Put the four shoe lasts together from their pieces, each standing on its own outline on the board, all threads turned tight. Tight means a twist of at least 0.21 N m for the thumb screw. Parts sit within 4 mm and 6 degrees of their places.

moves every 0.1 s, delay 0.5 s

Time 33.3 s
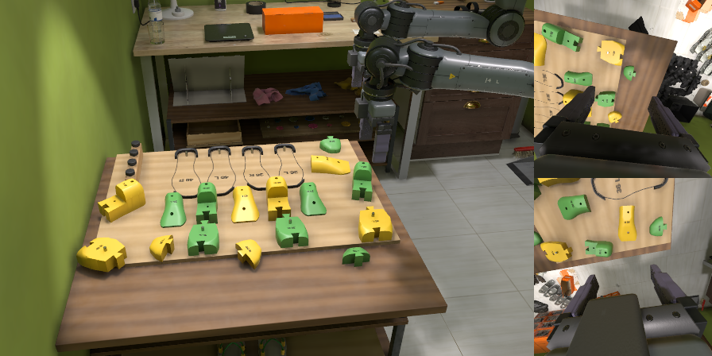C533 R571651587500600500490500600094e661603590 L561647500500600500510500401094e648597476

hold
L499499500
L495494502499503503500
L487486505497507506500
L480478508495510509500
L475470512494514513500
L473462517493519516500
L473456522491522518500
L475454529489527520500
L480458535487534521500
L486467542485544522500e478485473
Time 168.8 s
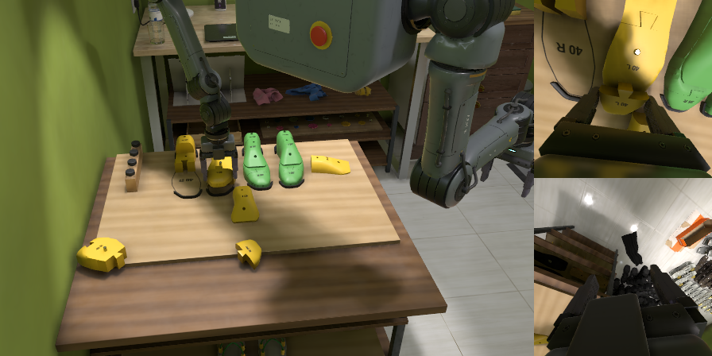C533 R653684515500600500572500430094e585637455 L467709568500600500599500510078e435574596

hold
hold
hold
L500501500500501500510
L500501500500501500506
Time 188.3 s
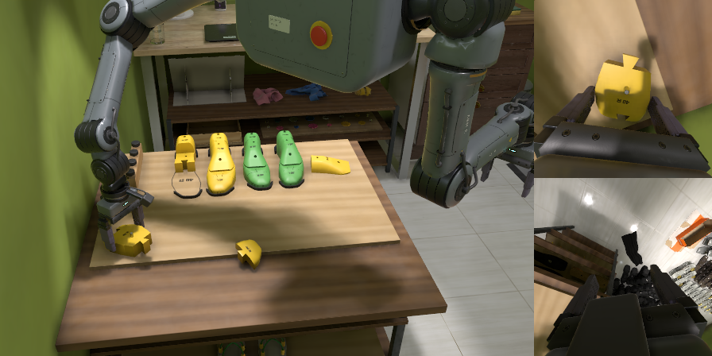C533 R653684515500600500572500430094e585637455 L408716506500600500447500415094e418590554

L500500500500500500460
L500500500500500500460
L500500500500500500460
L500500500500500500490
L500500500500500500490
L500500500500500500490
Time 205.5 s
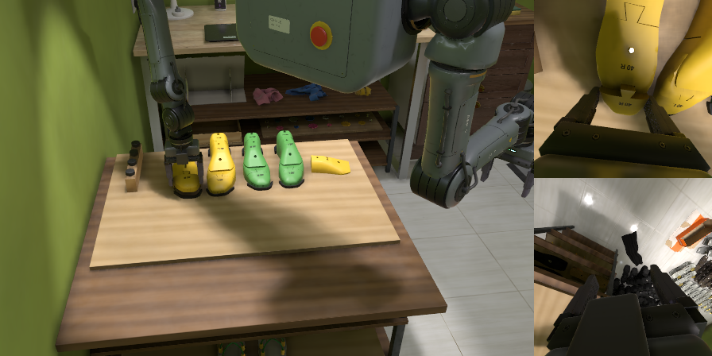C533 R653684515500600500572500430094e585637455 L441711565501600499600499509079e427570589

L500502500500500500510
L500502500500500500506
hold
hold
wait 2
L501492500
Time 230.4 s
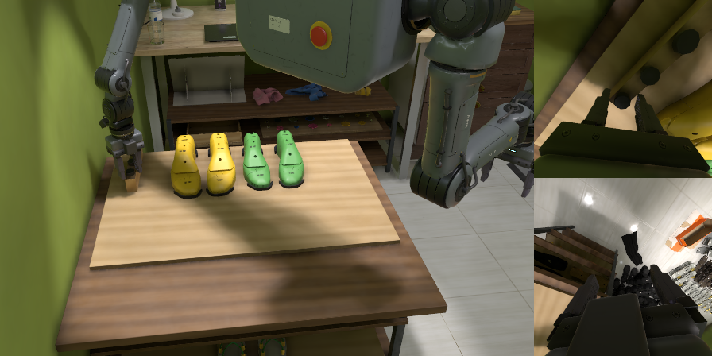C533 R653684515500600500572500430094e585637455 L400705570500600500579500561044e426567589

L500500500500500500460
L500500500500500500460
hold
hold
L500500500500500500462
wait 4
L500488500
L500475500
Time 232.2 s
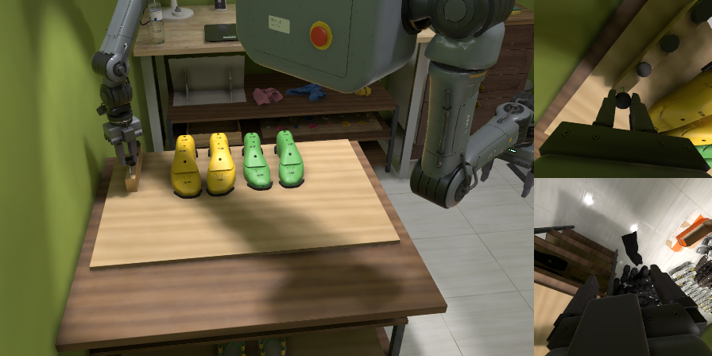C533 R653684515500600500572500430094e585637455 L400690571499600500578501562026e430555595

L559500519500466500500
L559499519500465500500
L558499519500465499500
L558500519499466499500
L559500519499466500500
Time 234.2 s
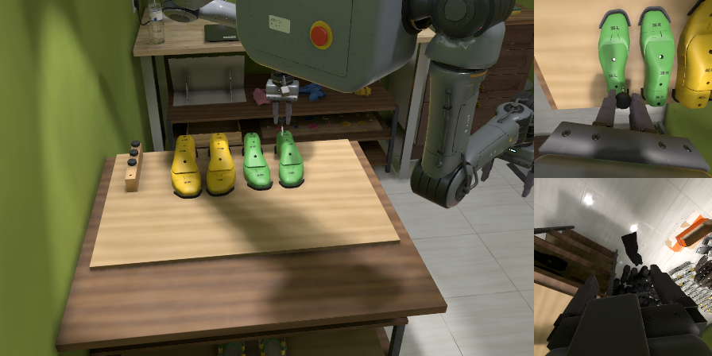C533 R653684515500600500572500430094e585636455 L516683607500600500401500511026e446587599

L499500500
hold
hold
hold
hold
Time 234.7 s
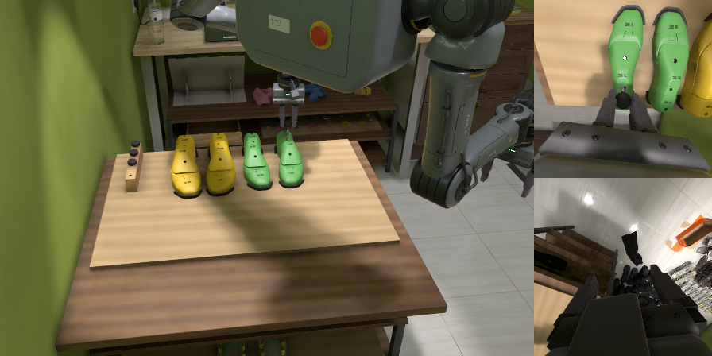C533 R653684515500600500572500430094e585637455 L519686608500600500400500504026e451593599

hold
hold
L499502501
L498504502
L499505501
L500505500
L500504500
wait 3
L500507500
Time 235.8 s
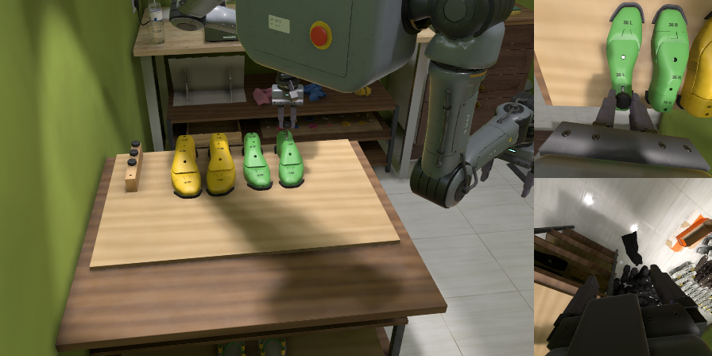C533 R653684515500600500572500430094e585637455 L519688608500600500400500505026e450593599

L500515500
L501518499
L501516500
L500512500
L500509500
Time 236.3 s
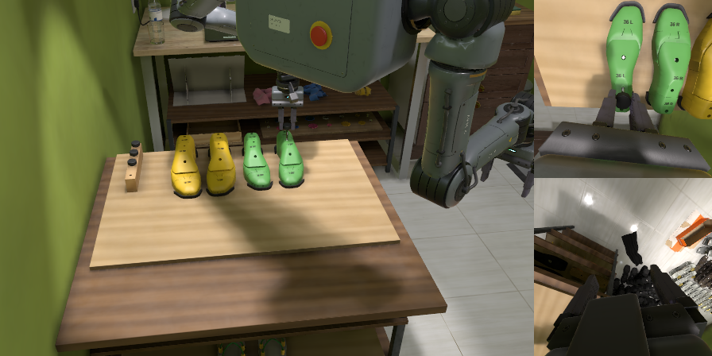C533 R653684515500600500572500430094e585637455 L519689608500600500400500505026e450593598

L500505500
hold
hold
L500501500500523500500
L500501500500547500500
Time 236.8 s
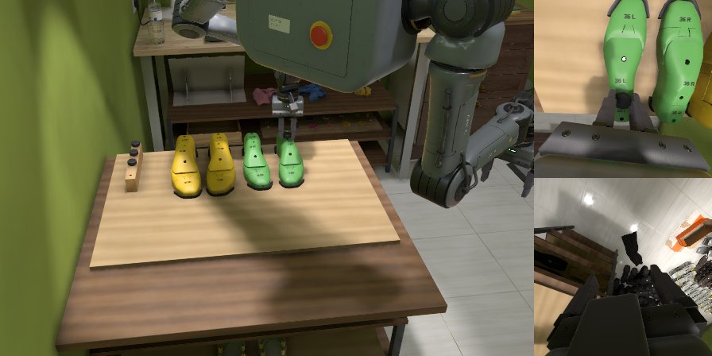C533 R653684515500600500572500430094e585637455 L519697608500600500400500505026e452597597

L500501499500555500500
L500501499500556500500
L500501499500557500500
L500501499500556500500
L500501499500556500500
L500501499500556500500
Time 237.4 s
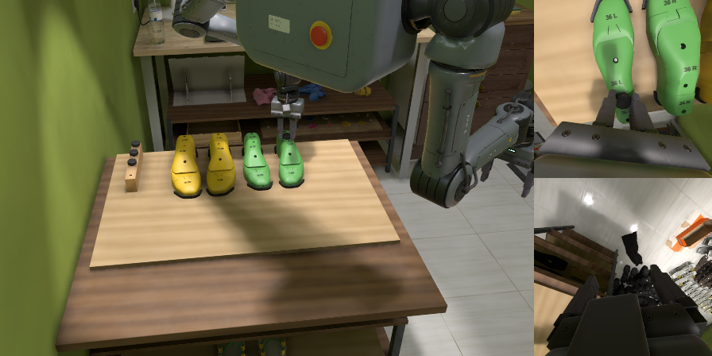C533 R653684515500600500572500430094e585636455 L519698608500600500408500538026e453597597

L500501499500556500500
L499501499500556500500
L499501499500556500500
L499501499500556500500e503492507
L499501499500556500500
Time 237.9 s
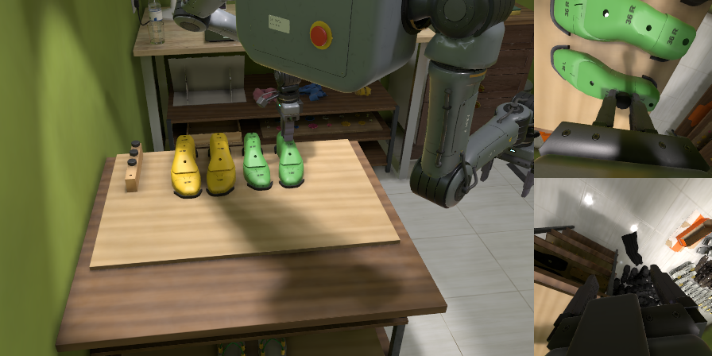C533 R653684515500600500572500430094e585637455 L519698608500600500488500599026e454593600

L499501500500556500500
L499501500500556500500
L499501500500556500500
L499501500500556500500
L499501500500555500500
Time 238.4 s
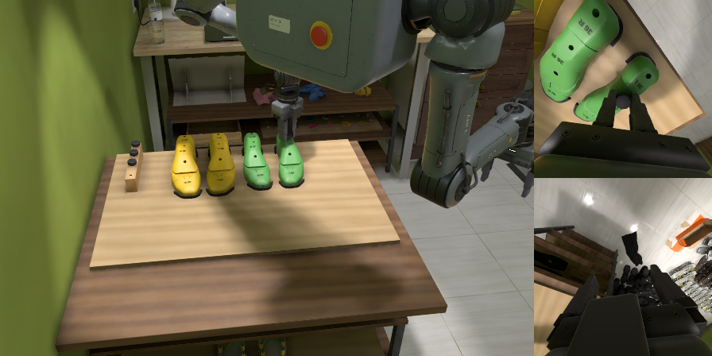C533 R653684515500600500572500430094e585637455 L519698608500600500581500559026e455590603

L499501500500555500500
L500501500500556500500
L500501500500556500500
L500501500500556500500
L500501500500556500500
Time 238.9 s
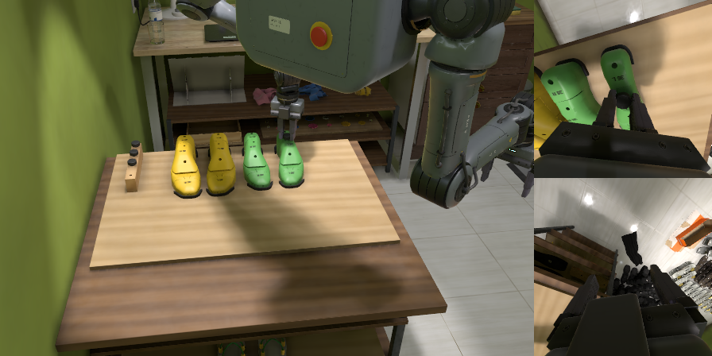C533 R653684515500600500572500430094e585637455 L519698608500600500590500457026e456587605

L500501500500556500500
L500501500500556500500
L500501500500551500500
L500501500500532500500e503496503
hold
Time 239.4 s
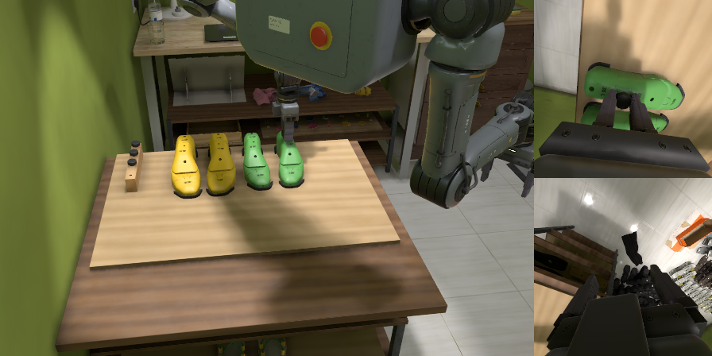C533 R653684515500600500572500430094e585637455 L519698608500600500507500400026e458585607

hold
L500501500500500500500
hold
L500501500500500500510
L500501500500499500509
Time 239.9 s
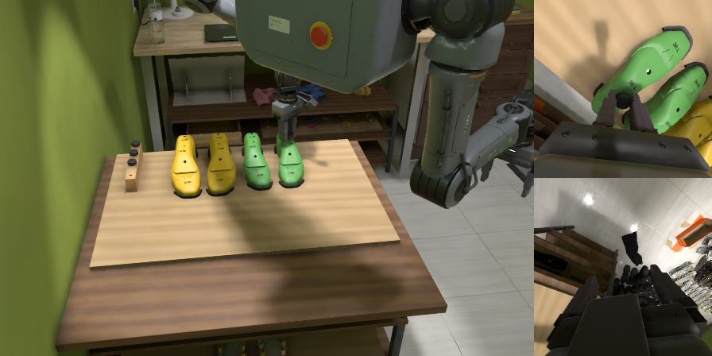C533 R653684515500600500572500430094e585637455 L519698608500600500426500433026e459583609

hold
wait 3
L501500500500496500500
L500500500500476500500
L500499500500454500500
L500499500500444500500
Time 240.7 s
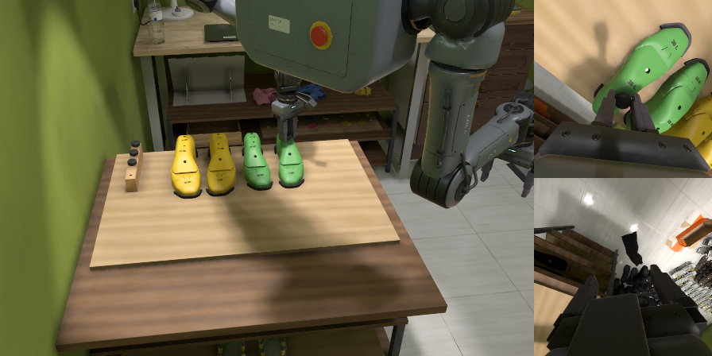C533 R653684515500600500572500430094e585637455 L519698608500600500425500434035e459583609

L500500500500443500500
L500500500500443500500
L500500500500443500500
L500500500500443500500
L500500500500442501500
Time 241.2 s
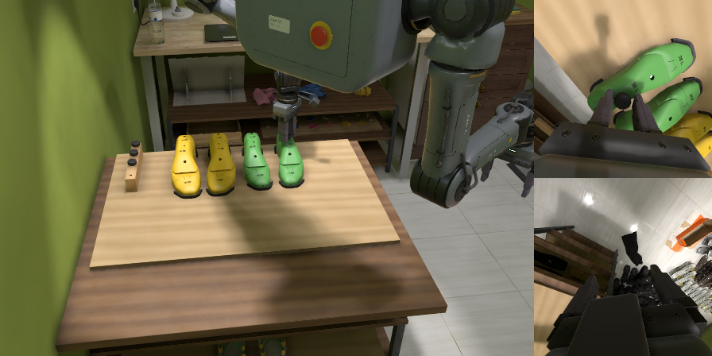C533 R653684515500600500572500430094e585637455 L519698608500600500453500412035e459584608

L500500500500442500500
L500500500500443500500e498502498
L499500500500443500500
L500500501500443500500
L500500500500443500500
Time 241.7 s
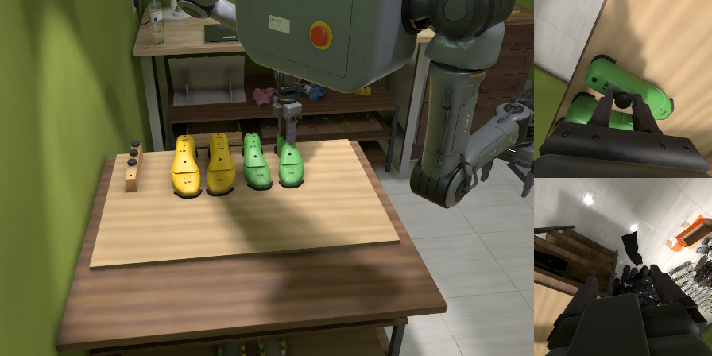C533 R653684515500600500572500430094e585637455 L519698608500600500556500417035e457587606

L500500500500443500500
L500500500500442500500
L500500500500442500500
L500500500500443500500
L500500500499443500500
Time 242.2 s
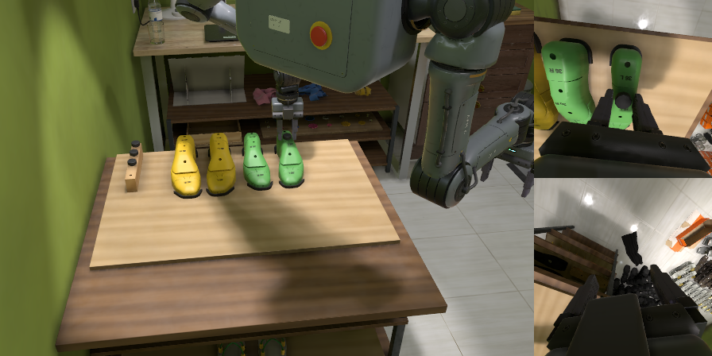C533 R653684515500600500572500430094e585637455 L519698608500600500599500513035e455589604

L500500500499443500500
L500500500500443500500e500504497
L500500500500442500500
L500500500500442500500
L500500500500443501500
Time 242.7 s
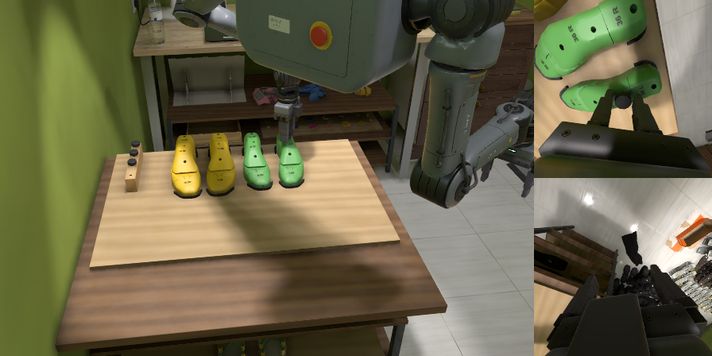C533 R653684515500600500572500430094e585637455 L518698608500600501534499594035e454592602

L500500500500443500500
L500500500500443500500
L500500500500447500500
L501500500500467500500
L500500500500488500500
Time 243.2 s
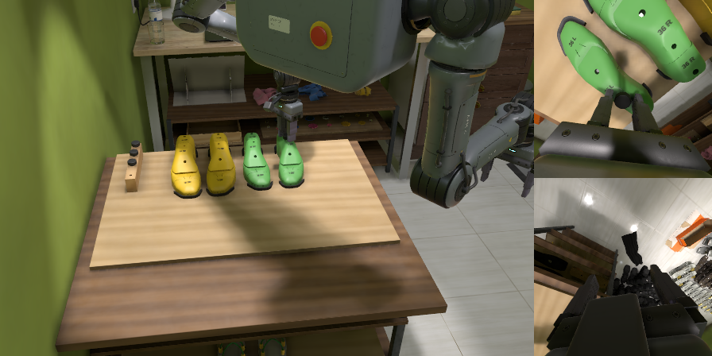C533 R653684515500600500572500430094e585637455 L518698608500600500432500573035e453595599

hold
hold
L500500500500501500465
hold
hold
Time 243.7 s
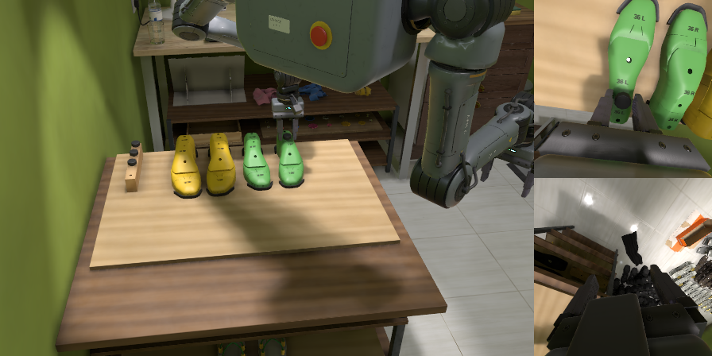C533 R653684515500600500572500430094e585637455 L519698608500600500401500489035e452599596

hold
hold
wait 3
L500500500500504500500
L500500500500524500500
L500500500500546500500
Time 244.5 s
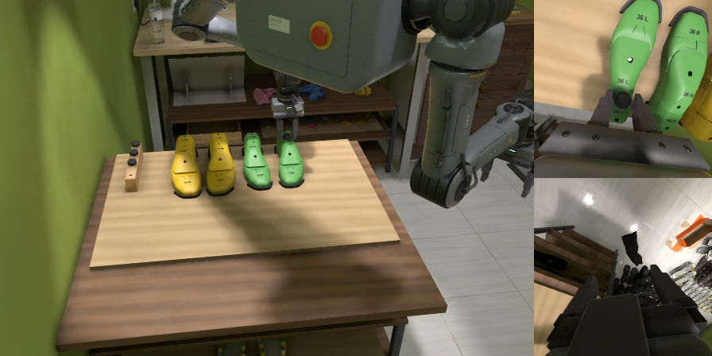C533 R653684515500600500572500430094e585637455 L519698608500600500401500488029e452599596

L500500500500555500500
L500500500500557500500
L500500500500558500500e503491508
L500500500500557500500
L500500500500557500500
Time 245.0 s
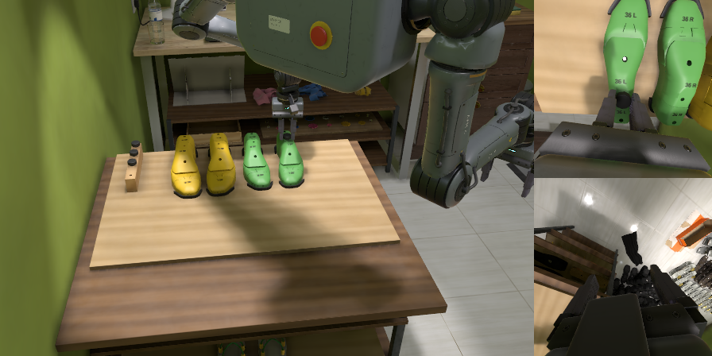C533 R653684515500600500572500430094e585637455 L519698608500600500403500524026e452597597

L500500500500558500500
L500500500500558500500
L500500500500557500500
L500500500500557500500
L500500500500557500500
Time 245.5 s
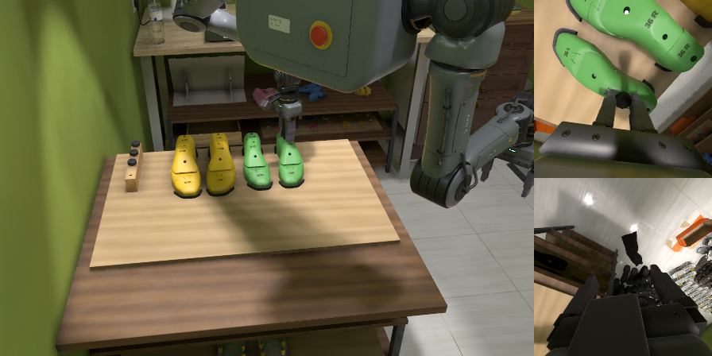C533 R653684515500600500572500430094e585636455 L519698608500600500465500594026e453594600

L500500500500557500500
L500500500500558500500
L500500500500558500500
L500500500500557500500
L500500500500557500500
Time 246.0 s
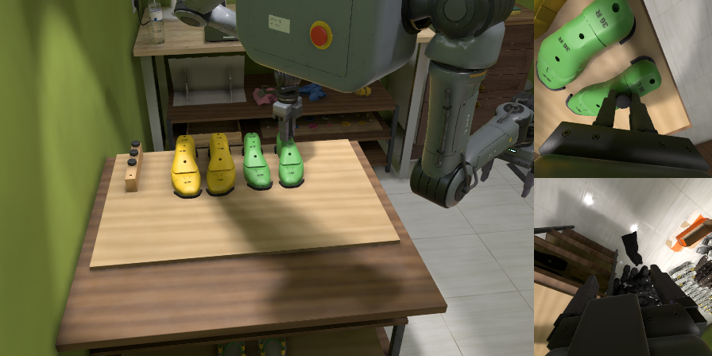C533 R653684515500600500572500430094e585636455 L519698608500600500567500574026e454591602

L500500500500558500500e504493506
L500500500500558500500
L500500500500557500500
L500500500500557500500
L500500500500557500500
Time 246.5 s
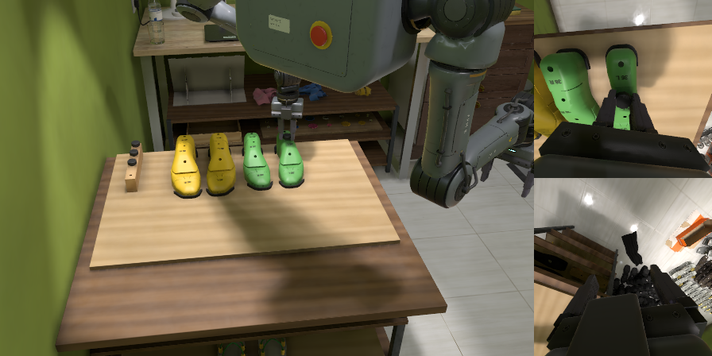C533 R653684515500600500572500430094e585636455 L519698608500600500593500464026e456588605

L500500500500558500500
L500500499500558500500
L500500499500557500500
L500500500500553500500
L500500500500533500500
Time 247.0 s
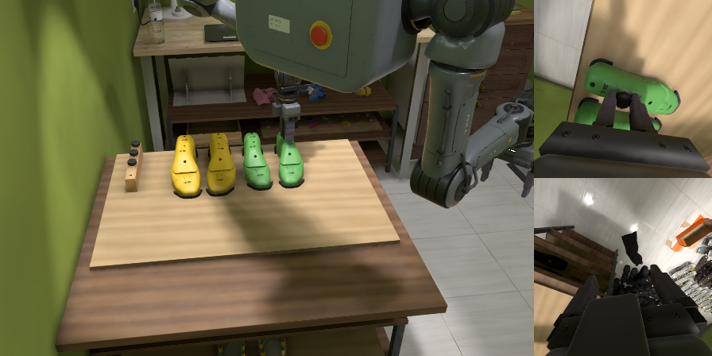C533 R653684515500600500572500430094e585636455 L519698608500600500510500401026e458585607

L500500500500512500500
hold
hold
L500500500500500500510
L500500500500500500509
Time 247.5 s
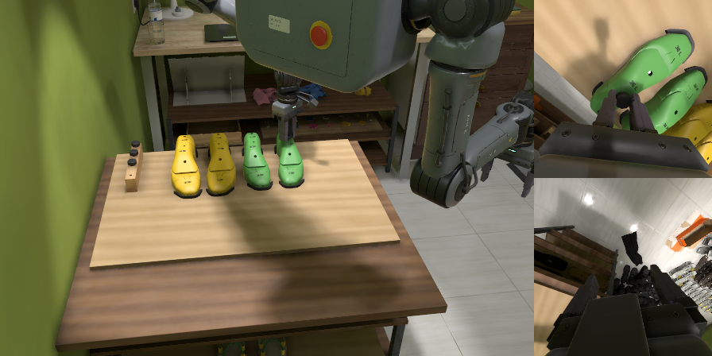C533 R653684515500600500572500430094e585636455 L519698608500600500426500433026e459583609

hold
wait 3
L500500500500496500500
L500500500500475500500
L500500500500454500500
L500500500500445500500
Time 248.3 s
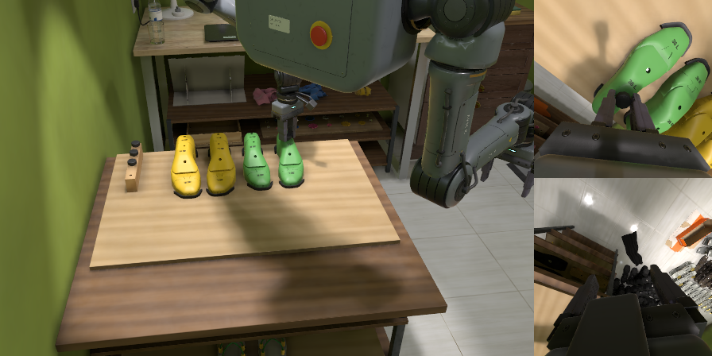C533 R653684515500600500572500430094e585636455 L519698608500600500425500434035e459583609

L500500500500443500500
L500501500500442500500
L500501499500442500500e498502498
L500500499500443500500
L500499500500443500500
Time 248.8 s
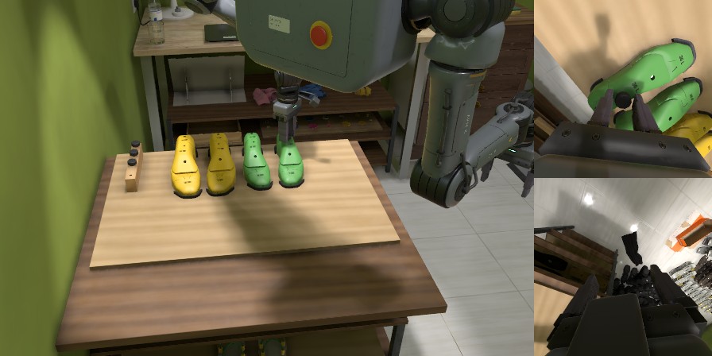C533 R653684515500600500572500430094e585636455 L519698608500600500453500412035e459584608

L499500500500443500500
L500500500500443500500
L501500501500443500500
L500500501500442500500
L499500500500442500500
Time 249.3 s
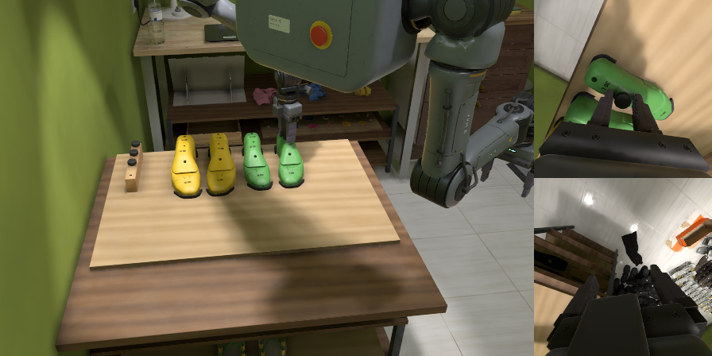C533 R653684515500600500572500430094e585636455 L519698608500600500565500424035e457587606

L500500500500443500500
L501500500500443500500
L500500500500443500500e499503498
L499500500500443500500
L500500500500442500500
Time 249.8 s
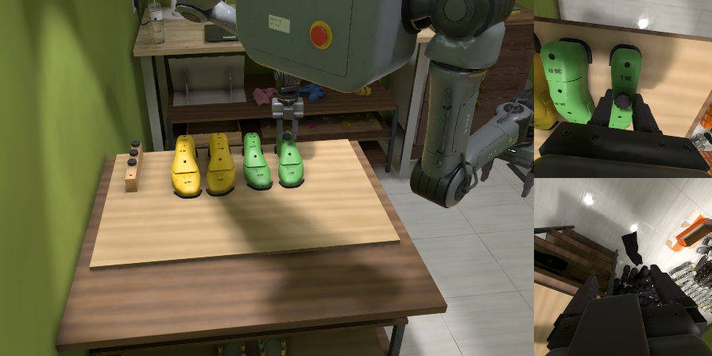C533 R653684515500600500572500430094e585636455 L519698608500600500599500513035e455589604

L501500499499442500500
L501500500500443500500
L499500501500443500500
L499500500500443500500
L500500500500443500500
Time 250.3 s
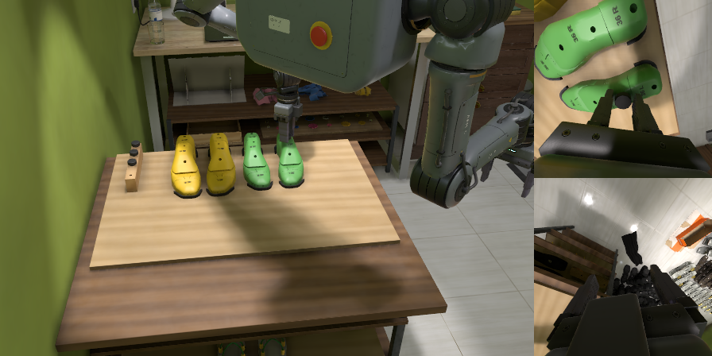C533 R653684515500600500572500430094e585637455 L518698608500600501534499594035e454591602

L501500500500442500500
L500500500500442500500
L499500500499447500500
L500501500500467500500e500502498
hold
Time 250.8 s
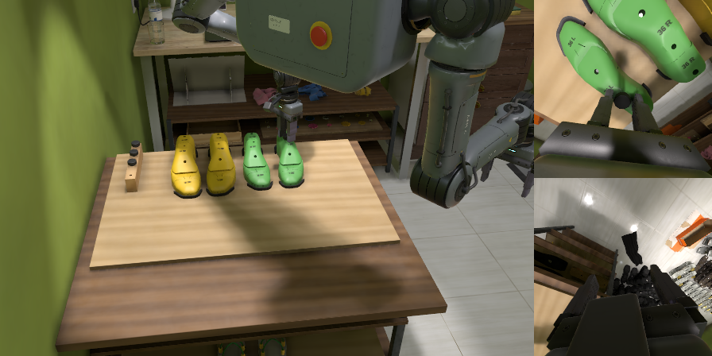C533 R653684515500600500572500430094e585637455 L518698608500600500425500566035e452596598

L500500500500499500500
L500499500
L500499500500500500465
hold
hold
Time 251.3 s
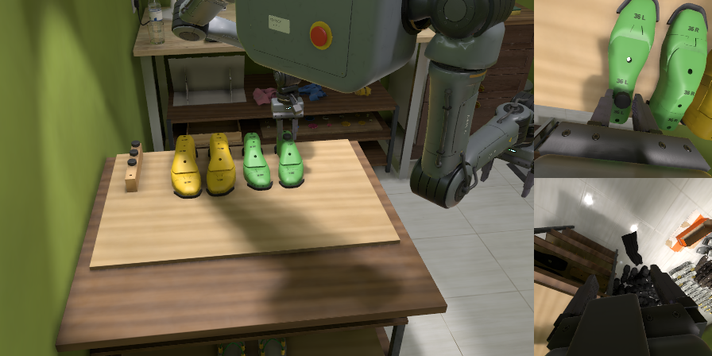C533 R653684515500600500572500430094e585636455 L518698608500600500401500487035e452598596

hold
hold
hold
L500500500500504500500
L500500500500524500500
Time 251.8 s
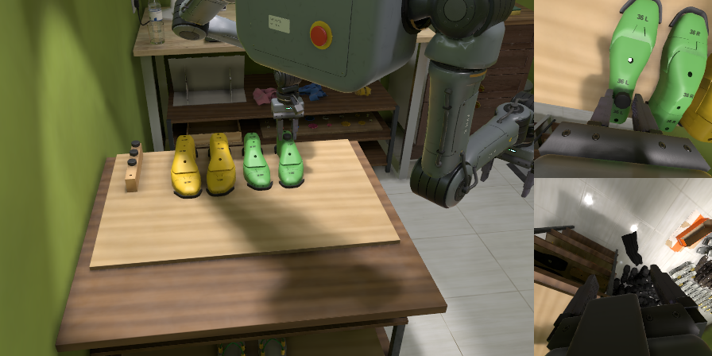C533 R653684515500600500572500430094e585636455 L519698608500600500401500487035e452598596

L500500500500546500500
L500500500500556500500
L500500500500557500500
L500500500500557500500
L500500500500557500500
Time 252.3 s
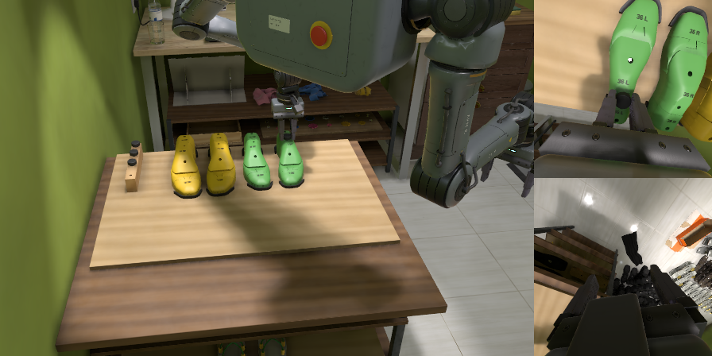C533 R653684515500600500572500430094e585636455 L519698608500600500401500489026e452598596

L500500500500558500500
L500500500500558500500
L500500500500557500500
L500500500500557500500
L500500500500558500500
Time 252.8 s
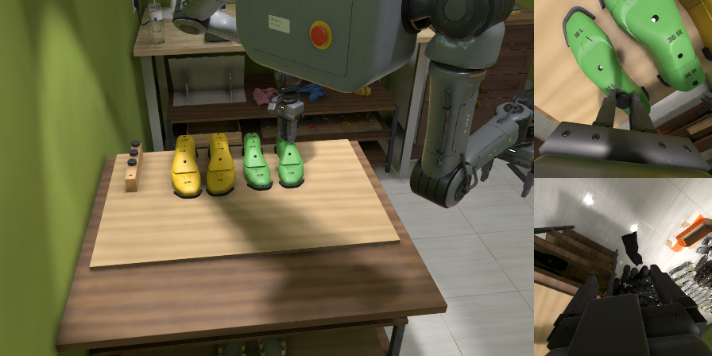C533 R653684515500600500572500430094e585636455 L519698608500600501446499584026e453594600

L500500500500558500500
L500500500500557500500
L500500500500557500500
L500500500500557500500e505493507
L500500500500557500500
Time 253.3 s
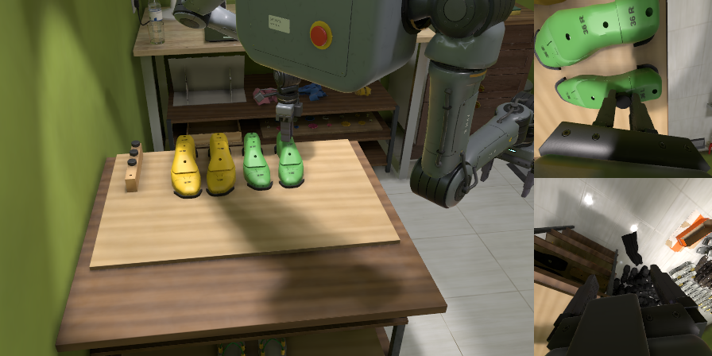C533 R653684515500600500572500430094e585636455 L519698608500600500540499592026e454592602

L500500500500557500500
L500500500500557500500
L500500500500558500500
L500500500500558500500
L500500500500557500500
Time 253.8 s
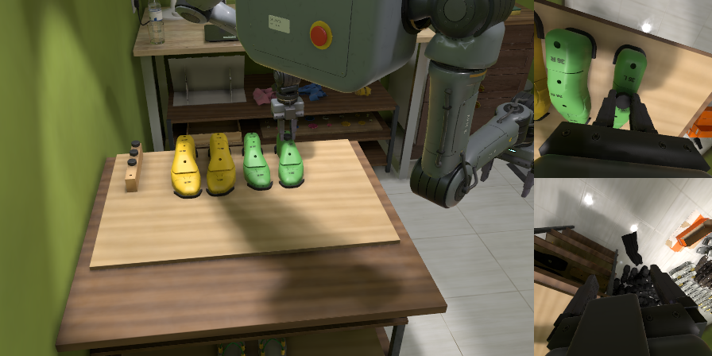C533 R653684515500600500572500430094e585637455 L519698608500600500600500507026e456588605

L500500500500557500500
L500500500500557500500
L500500500500557500500
L500500500500558500500
L500500500500554500500
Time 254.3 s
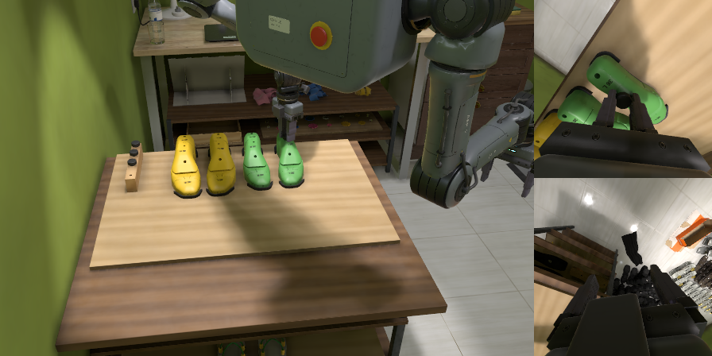C533 R653684515500600500572500430094e585637455 L519698608500600500551500414026e457586607

L500500500500533500500
L500500500500511500500
hold
hold
L500500500500500500510
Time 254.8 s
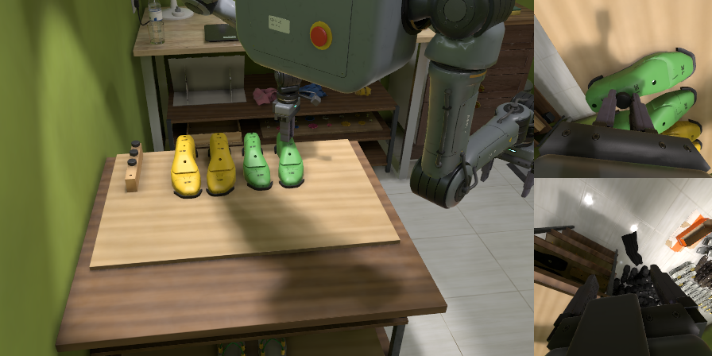C533 R653684515500600500572500430094e585637455 L519698608500600500448500415026e459584608

L500500500500500500509
hold
hold
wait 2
L500500500500487500500
L500500500500464500500
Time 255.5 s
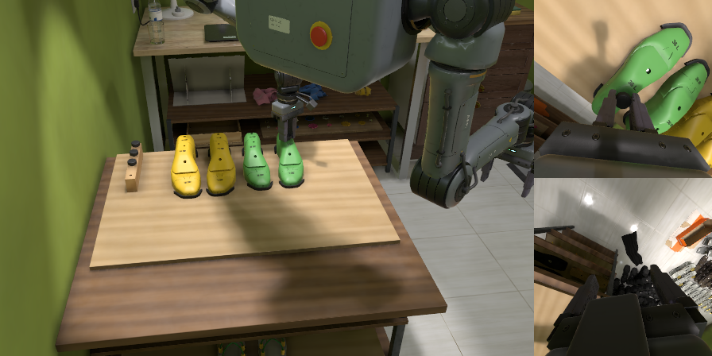C533 R653684515500600500572500430094e585637455 L519698608499600500425500434026e459584609

L500500500500448500500
L500500500500443500500
L500500500500443500500e498501498
L500500500500443500500
L500500500500442500500
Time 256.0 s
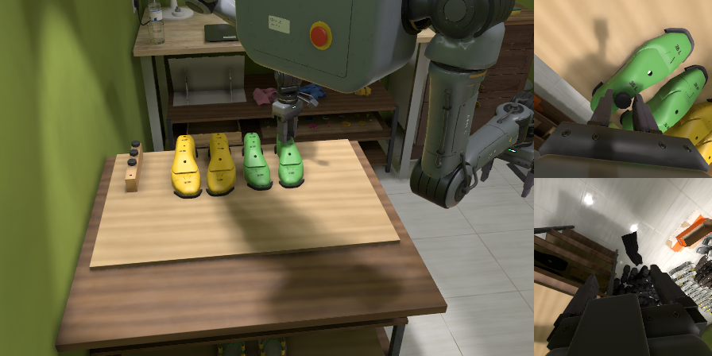C533 R653684515500600500572500430094e585637455 L519698608500600500437500423035e459584609

L500501500500442500500
L500500500500443500500
L500500500500443500500
L500500500500443501500
L500500500500443501500
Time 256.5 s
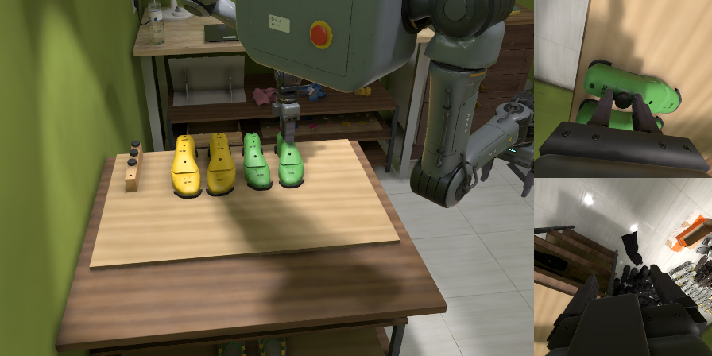C533 R653684515500600500572500430094e585636455 L519698608500600499538499408035e458585607

L500500500500443500500
L499500500500443500500
L500500500500443500500
L501500500500443500500e499503498
L500500500500442500500
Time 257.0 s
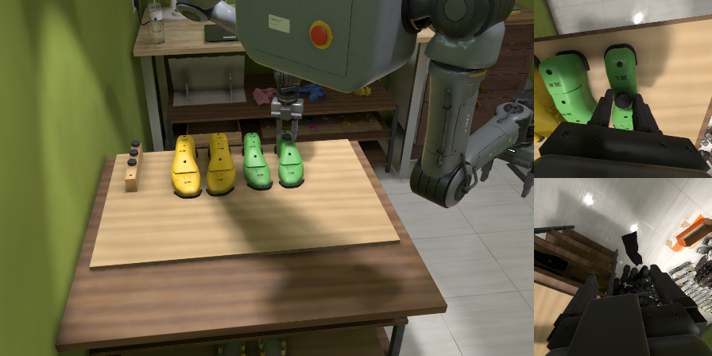C533 R653684515500600500572500430094e585636455 L519698608500600500600500502035e456589604

L500500501500442500500
L500500500500443501500
L500500499500443500500
L500500500500443500500
L499500500500443500500
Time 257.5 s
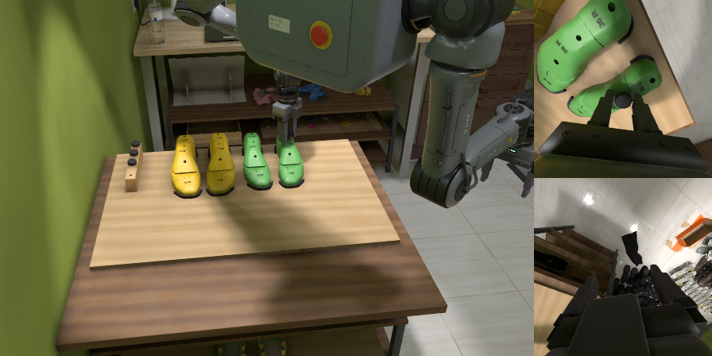C533 R653684515500600500572500430094e585637455 L519698608501600500544499590035e454591602

L500500500500443500500
L500501500500443500500
L500501500500443500500
L500500500500443500500e499505495
L500500500500456500500
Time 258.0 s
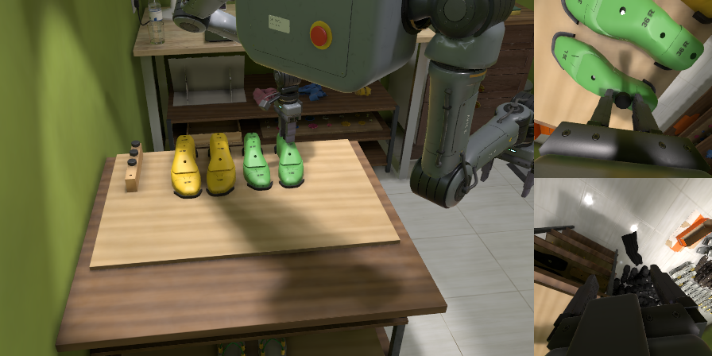C533 R653684515500600500572500430094e585636455 L519698608500600501440500580035e453595599

L500500501500479500500
L500500500
hold
L501499500500500500500
hold
